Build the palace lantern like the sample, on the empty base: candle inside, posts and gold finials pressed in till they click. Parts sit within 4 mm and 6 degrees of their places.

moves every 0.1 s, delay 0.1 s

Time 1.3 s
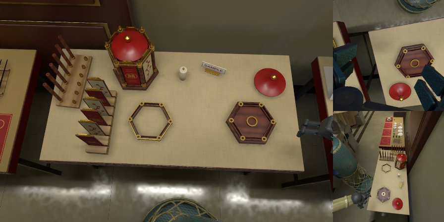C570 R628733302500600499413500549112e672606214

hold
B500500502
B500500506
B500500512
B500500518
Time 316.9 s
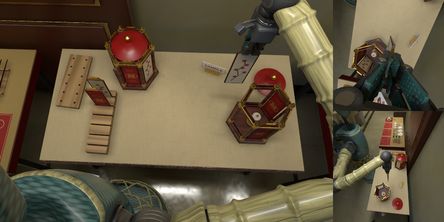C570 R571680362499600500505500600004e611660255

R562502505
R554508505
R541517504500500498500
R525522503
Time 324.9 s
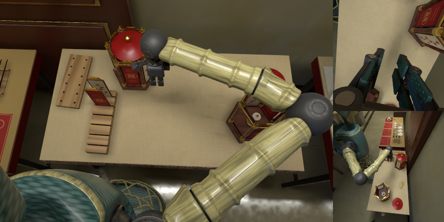C570 R476732363500600500506500600028e584667311

R439500500e458498543
R439500500e457499541
R439499499e454499539
R438500499e452499537
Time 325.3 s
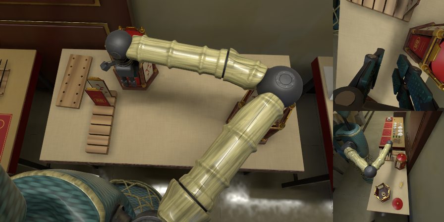C570 R453732363500600500507500600028e564666329

R439500500e448499535
R439501500e447499532
R445508500e451504527
R456521500500501500500
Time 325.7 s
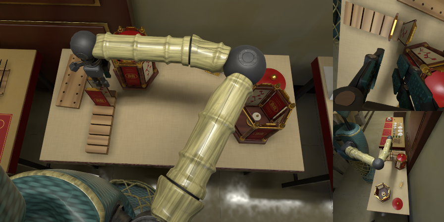C570 R424734363501600500507500600028e542666343

R472527500
R489525500
R499518500501500501500
R501508500
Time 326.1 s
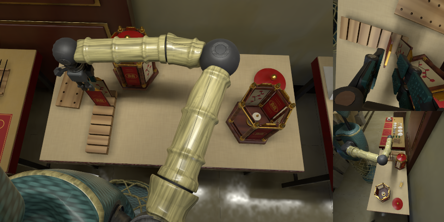C570 R416744363501600500508500600028e534671347

hold
hold
hold
hold
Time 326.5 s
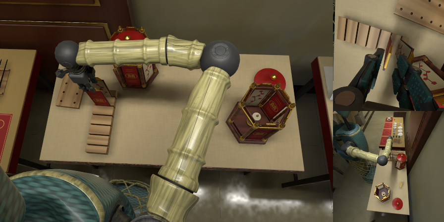C570 R416744363500600500508500600028e534671347

hold
R501500500
hold
hold
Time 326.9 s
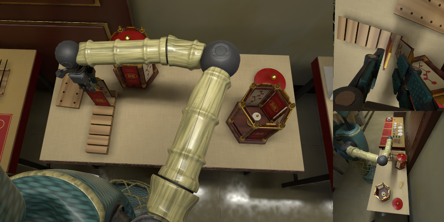C570 R417744363500600500508500600028e535671347

hold
R500509499
R500517498
R500520499e501514502
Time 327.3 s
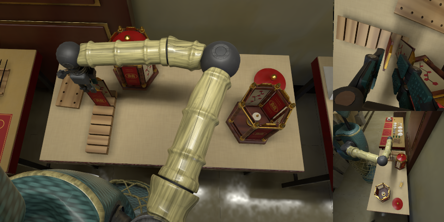C570 R417748362500600500508500600028e534673347

R500516500
R500509500
hold
hold
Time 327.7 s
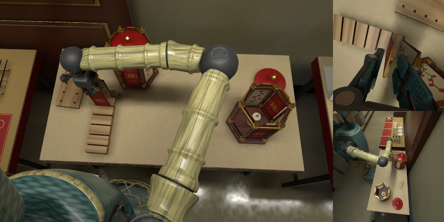C570 R417752362500600500508500600028e534676347

hold
R500500500
R500500500500500500472
hold
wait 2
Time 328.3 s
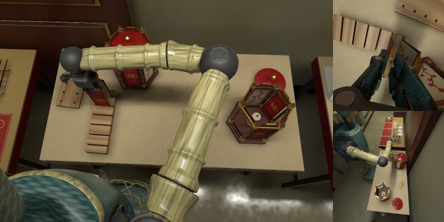C570 R417752362500600500508500600004e534676347

hold
hold
R499494500
R499483500
R500471499
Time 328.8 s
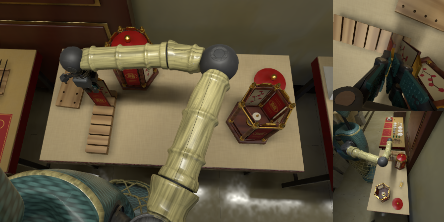C570 R417749363500600500508500600004e534674347

R500464499
R501455500e503476497
R502447499500499500500e503475496
R505440499e507468493
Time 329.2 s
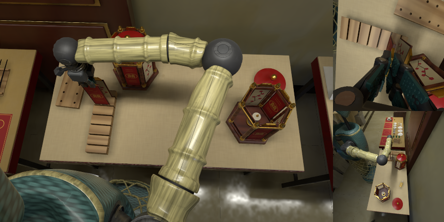C570 R417733362500600500508500600004e536664345

R508437499499498500500e509466491
R513437498499497500500e511469489
R518439498500497499500e514471487
R525443498500495499500
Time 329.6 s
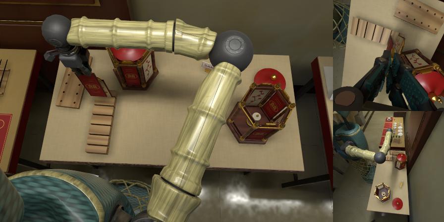C570 R422706362500600500505500600004e541650341

R533447497500493500500
R542454496499492500500
R551464494499491499500e540494473
R557476494500489499500e545503470
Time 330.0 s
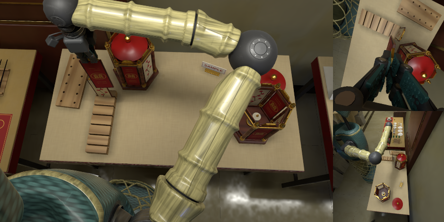C570 R440683360500600500492500600004e555643330

R562488495500488499500e549510466
R564496494499488499500e549501458
R564500494499488499500e547497453
R564500494500487500500
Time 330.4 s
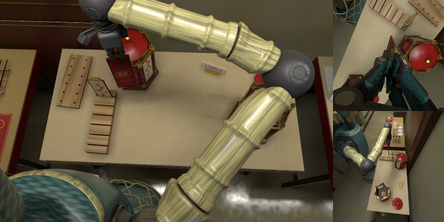C570 R467680357500600500474500597004e577644313

R564500494500487500500
R564501495500488499500
R564501496500488499500e534506451
R563501495500488499500e531504449
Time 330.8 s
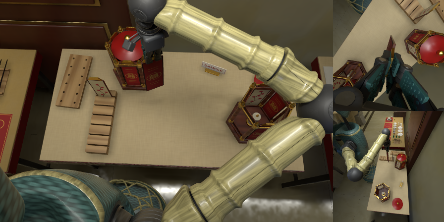C570 R491680355499600500459499591004e594648292

R564500495500488499500e528510451
R563500495500488499500e524516456
R564500497500488499500e521517458
R564501498500488499500
